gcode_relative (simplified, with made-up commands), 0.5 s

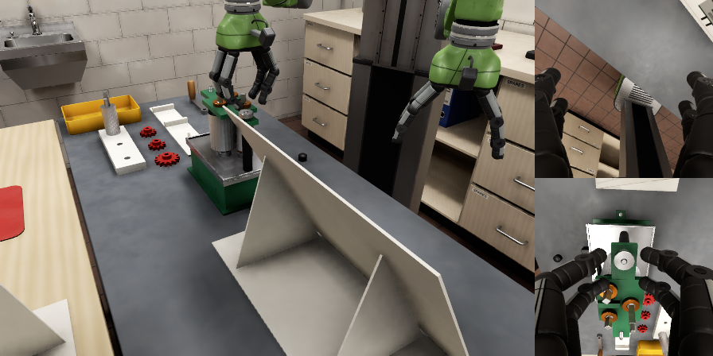R 578 5 1086, 0 -1 -100, 96 -29 0, 34, tips 18 -25 147, 18 25 147, -18 25 147, -18 -25 147. L 456 337 1059, 0 0 -100, 32 -95 0, 126, tips 18 74 147, 18 -74 147, -18 -74 147, -18 74 147. Base. Camera 1089 503 1345, -64 -56 -52, -65 76 -1

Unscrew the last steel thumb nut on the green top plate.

T1 G91 G1 X-0.8 Y-1.8 Z-16.7 A0.6 B0.0 C-0.2 S23.3
T1 M100 (thumb) 0.0 4.7 0.3
T1 M100 (index) 0.0 -5.1 0.1
T1 M100 (middle) 0.0 -5.1 0.0
T1 M100 (ring) 0.0 4.5 0.1
